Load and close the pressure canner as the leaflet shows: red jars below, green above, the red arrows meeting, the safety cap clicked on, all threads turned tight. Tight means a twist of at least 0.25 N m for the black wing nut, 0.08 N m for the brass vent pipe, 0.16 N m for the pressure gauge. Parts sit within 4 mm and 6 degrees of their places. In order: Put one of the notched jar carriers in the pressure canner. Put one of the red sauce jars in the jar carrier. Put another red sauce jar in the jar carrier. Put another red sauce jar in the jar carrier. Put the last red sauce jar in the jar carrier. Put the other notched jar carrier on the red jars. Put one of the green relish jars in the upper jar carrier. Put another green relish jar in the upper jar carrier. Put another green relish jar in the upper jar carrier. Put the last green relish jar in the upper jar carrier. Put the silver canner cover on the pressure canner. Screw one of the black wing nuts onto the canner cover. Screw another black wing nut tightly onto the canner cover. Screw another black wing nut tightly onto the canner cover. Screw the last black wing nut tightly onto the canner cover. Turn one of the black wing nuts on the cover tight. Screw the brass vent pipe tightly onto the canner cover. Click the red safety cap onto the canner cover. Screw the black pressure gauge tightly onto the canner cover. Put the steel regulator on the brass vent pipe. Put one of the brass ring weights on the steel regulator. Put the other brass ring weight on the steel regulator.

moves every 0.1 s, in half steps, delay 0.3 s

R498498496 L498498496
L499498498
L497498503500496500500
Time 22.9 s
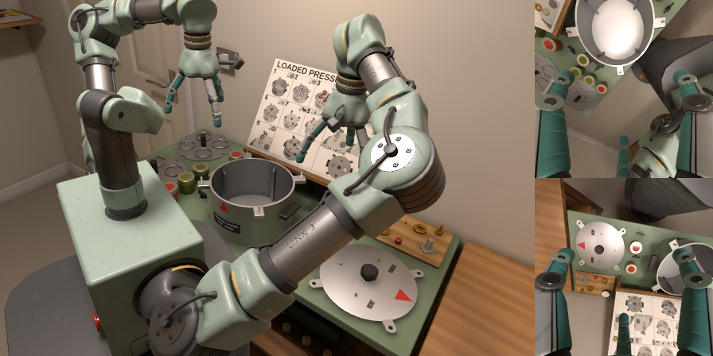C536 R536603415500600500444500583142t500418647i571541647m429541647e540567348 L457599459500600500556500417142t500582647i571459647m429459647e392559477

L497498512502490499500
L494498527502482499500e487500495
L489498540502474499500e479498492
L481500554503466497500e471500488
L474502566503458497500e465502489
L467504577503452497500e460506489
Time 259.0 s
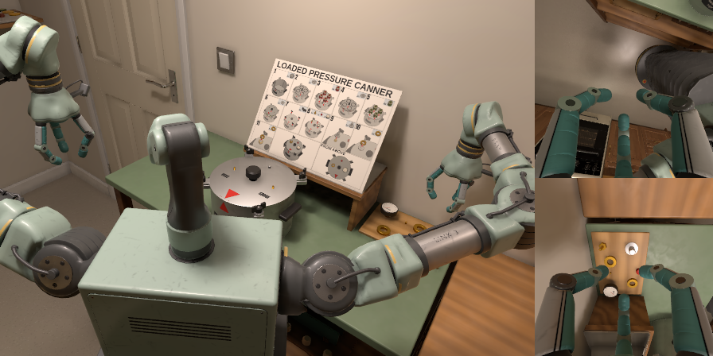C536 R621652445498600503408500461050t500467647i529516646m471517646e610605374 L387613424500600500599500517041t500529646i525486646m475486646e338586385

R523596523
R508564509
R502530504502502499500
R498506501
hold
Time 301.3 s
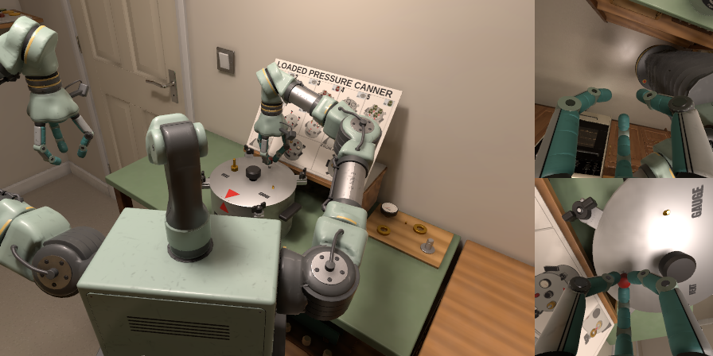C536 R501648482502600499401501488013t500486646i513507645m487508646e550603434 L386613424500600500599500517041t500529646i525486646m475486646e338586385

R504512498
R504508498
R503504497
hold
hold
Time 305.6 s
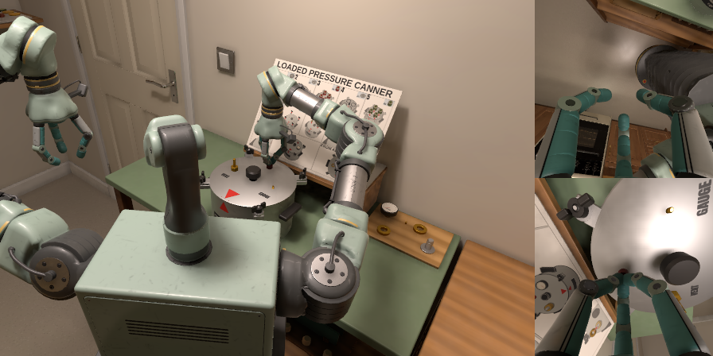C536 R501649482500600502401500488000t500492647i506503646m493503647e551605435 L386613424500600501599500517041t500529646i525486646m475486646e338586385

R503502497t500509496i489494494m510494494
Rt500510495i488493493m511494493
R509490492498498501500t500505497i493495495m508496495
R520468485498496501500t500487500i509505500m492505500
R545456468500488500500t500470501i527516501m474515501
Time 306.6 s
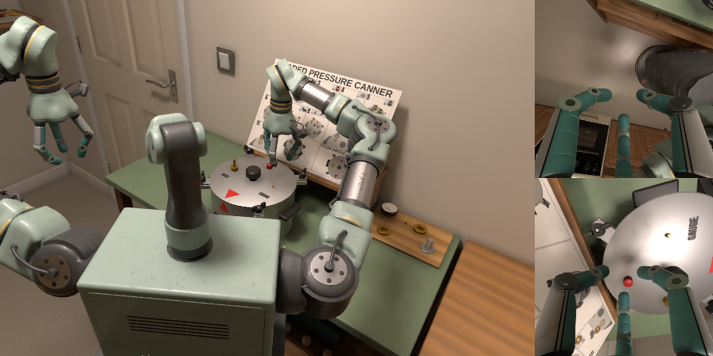C536 R509643477501600501402501480055t500463648i530518647m470518647e557601431 L386613424500600500599500517041t500529646i525486646m475486646e338586385

R613498417501464497500
R613498417503464497500
R613498417503464497500
R613498417503464497500
R615498418503464497500
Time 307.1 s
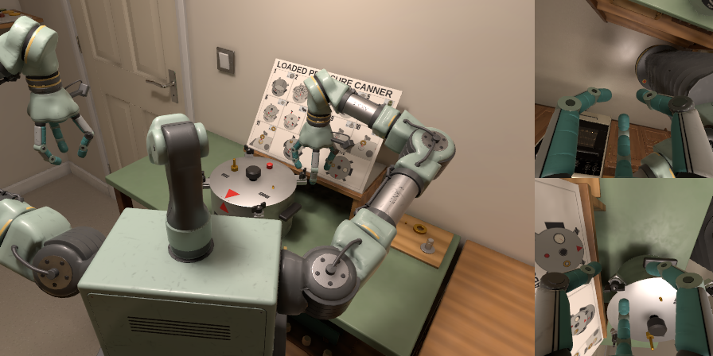C536 R533643460503600504411504455072t500456647i538522647m462522647e582600416 L387613424500600500599500517041t500529646i525486646m475486646e338586385

R616498420504464498500
R618502430504464498500
R622506450504464498500
R624514484504464498500
R617520524504464498500
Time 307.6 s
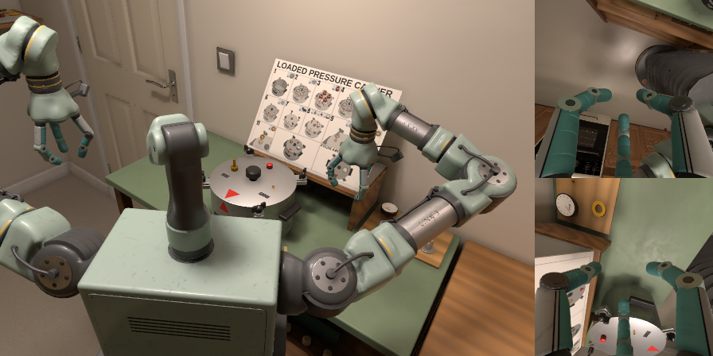C536 R557643443503600508426507433072t500456647i538522647m462522647e601602393 L387613424500600500599500517041t500529646i525486646m475486646e338586385

R605526564504464498500
R587528591504462498500
R572530608506462498500
R564530614506464498500
R558540610506466498500
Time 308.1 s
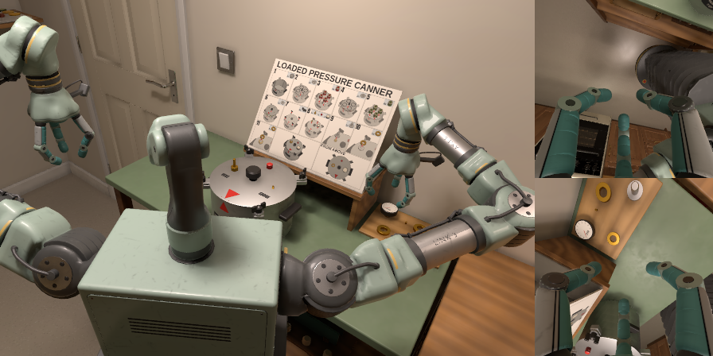C536 R582647446500599511446509417072t500456647i538522647m462522647e609608377 L387613424500600500599500517041t500529646i525486646m475486646e338586385

R553556604506468498500
R540572583506476499500
R525582554
R512570528502494499500
R504542509502498499500
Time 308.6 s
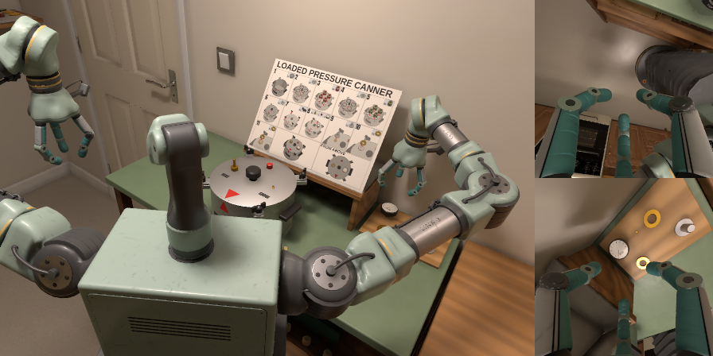C536 R595656469498599513469512406072t500456647i538522647m462522647e604609390 L387613424500600500599500517041t500529646i525486646m475486646e338586385

hold
hold
hold
hold
hold
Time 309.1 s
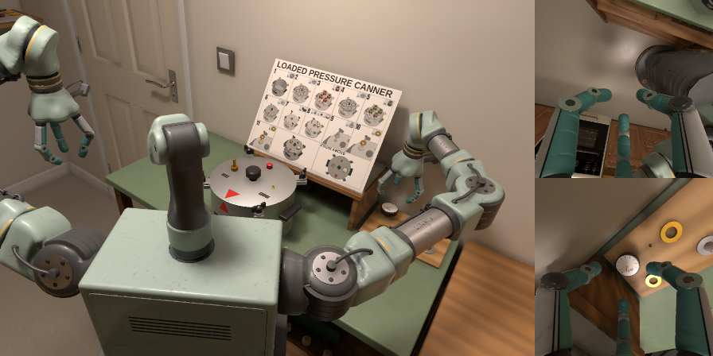C536 R598667474497599515473513405072t500456647i538522647m462522647e603615395 L387613424500600500599500517041t500529646i525486646m475486646e338586385

hold
hold
R497496497
hold
R497496499
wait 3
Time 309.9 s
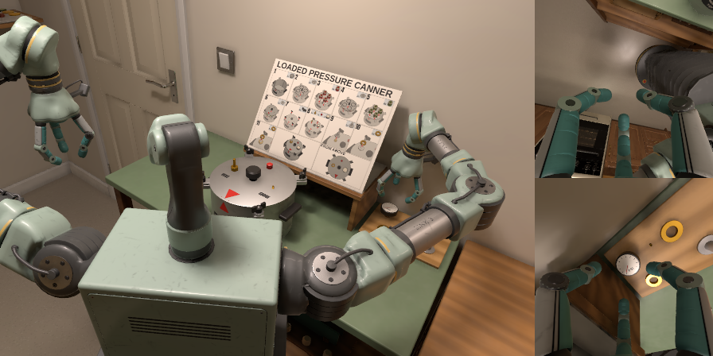C536 R598667474497599515473514405072t500456647i538522647m462522647e603615395 L387613424500600500599500517041t500529646i525486646m475486646e338586385

R497520497t500504500i497498500m504498500
R493542499501500497500t500507498i492495498m508495498
R495564498t500503500i497498500m503498500
R497570499t500508499i491495498m509495498
R499568498t500499501i502501501m498501501
R499558498
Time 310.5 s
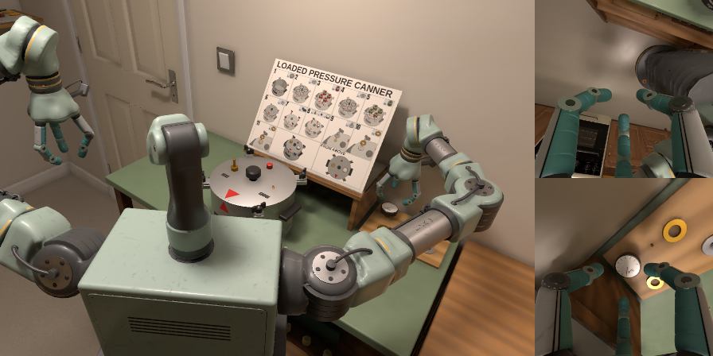C536 R597671474498599515473514405062t500460646i533519646m467519646e603616395 L387613424500600500599500517041t500529646i525486646m475486646e338586385

R498538496i504502501
Rt500499500m498501500
hold
hold
R499500498t500505500i496498500m504498500
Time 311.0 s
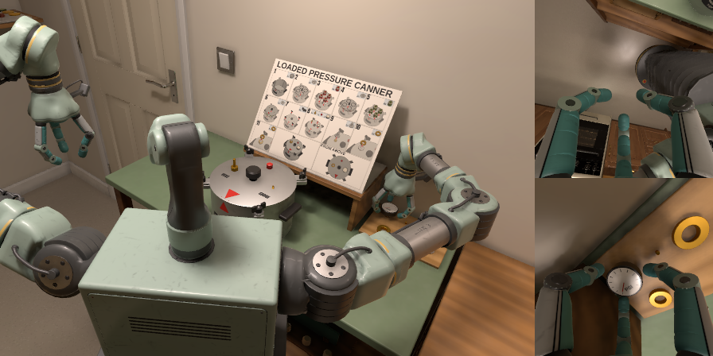C536 R597684474498599515473514405063t500460647i534520647m466520647e603622395 L387613424500600500599500517041t500529646i525486646m475486646e338586385

R499502498i495497500
Rt500505500m504497500
Rt500506500i495497500m504497500
Ri495497500m504497500
Rt500500499i499500500m505498500
Rt500504498i495497498m504498498
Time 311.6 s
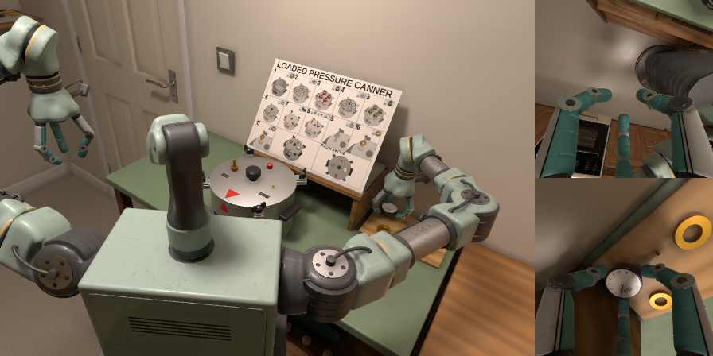C536 R597685474498599515473514405054t500465647i530517647m469518647e603623395 L387613424500600500599500517041t500529646i525486646m475486646e338586385

R499498498t500510497i489493496m510495497
Rt500515496i483490493m516491494
Rt500515496i482489493m517490494
R499494498
R499488498
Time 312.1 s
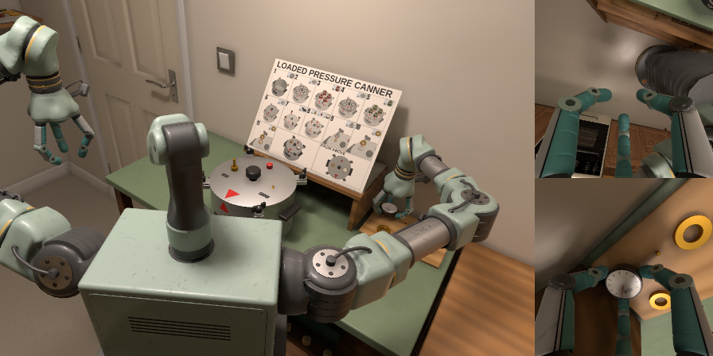C536 R597685474498599515473514405049t500468646i528516647m472516646e603623395 L387613424500600500599500517041t500529646i525486646m475486646e338586385

R499478498
R498468496500498500500
R495452487500486500500
R489436474501470502500
R481424456501448502500
R477418440501430502500
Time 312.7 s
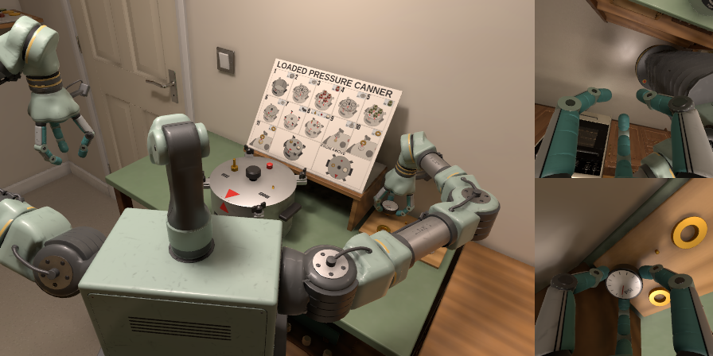C536 R597682474498599515473514405048t500468646i528516647m472516646e603622395 L387613424500600500599500517041t500529646i525486646m475486646e338586385

R474418433500420500500
R472418429500414500500
R471418432498414501500
R471418432498414501500
R469418433498414501500
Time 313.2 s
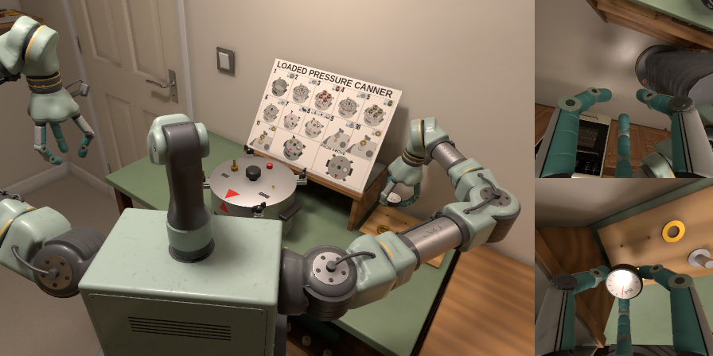C536 R593666464491599513516515402048t500468646i528516647m472516646e607616388 L387613424500600500599500517041t500529646i525486646m475486646e338586385

R468418431500414500500m516489493
R461420434500412500500
R452422438498412501500
R438428450498412501500
R425436460498414501500
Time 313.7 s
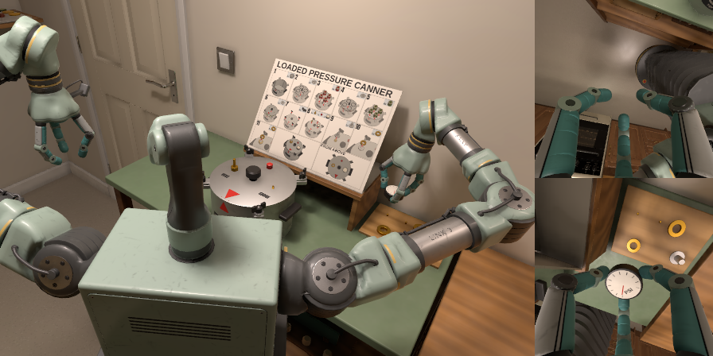C536 R586649450485599505570514430048t500468647i528516647m472516646e609609380 L387613424500600500599500517041t500529646i525486646m475486646e338586385

R410448477498414501500
R401462492498414501500
R395476508498414501500e455452563
R395486519501414502500
R395494525501414502500
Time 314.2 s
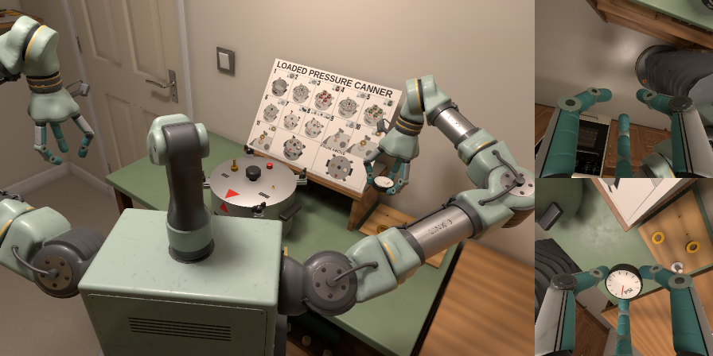C536 R571636441485599495598514486048t500468647i528516647m472516646e606600381 L387613424500600500599500517041t500529646i525486646m475486646e338586385

R394498527501414502500
R395500529500414500500
R395500529500414500500
R395500529501414502500
R394500527501414502500
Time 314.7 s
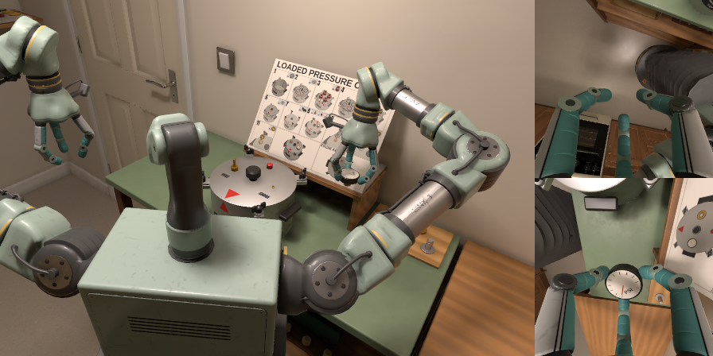C536 R549634446491599486587514547048t500468647i528516647m472516646e595591395 L387613424500600500599500517041t500529646i525486646m475486646e338586385

R394500527501414502500
R396500527500414500500
R397500529501414502500
R401502527501418502500
R418504522501434502500
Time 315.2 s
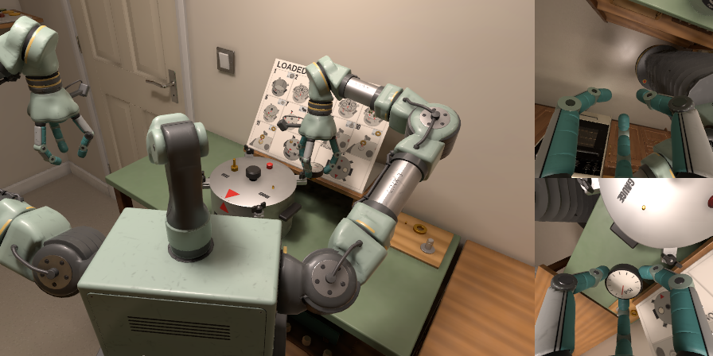C536 R527635452501599484542515590048t500468647i528516647m472516646e578585411 L387613424500600500599500517041t500529646i525486646m475486646e338586385

R439508515500450500500
R456510510500464500500e443472509
R472508505503474501500e445446489
R484502504e460448482
Re477470488
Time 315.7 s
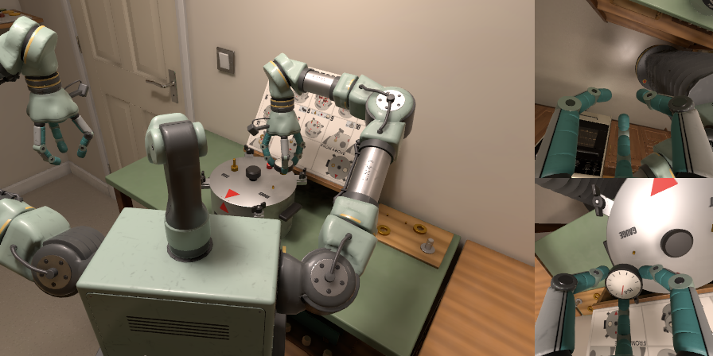C536 R509636458508599486493515599048t500468647i528516647m472516646e560581421 L386613424500600500599500517041t500529646i525486646m475486646e338586385

hold
hold
hold
hold
hold
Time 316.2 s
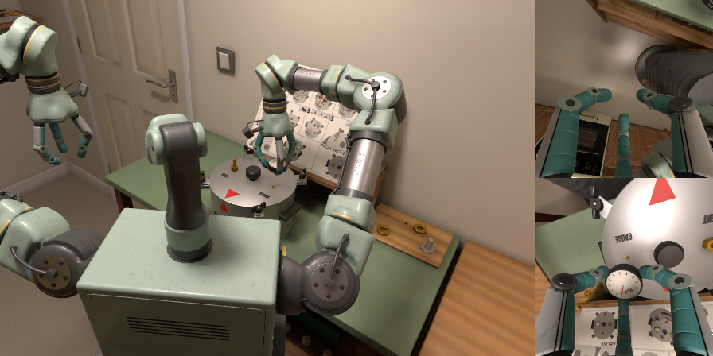C536 R506637459509599488484514598048t500468647i528516647m472516646e553573419 L386613424500600500599500517041t500529646i525486646m475486646e338586385

R500500496
R499504494
R499508492
R496510491
R496510491499498503500
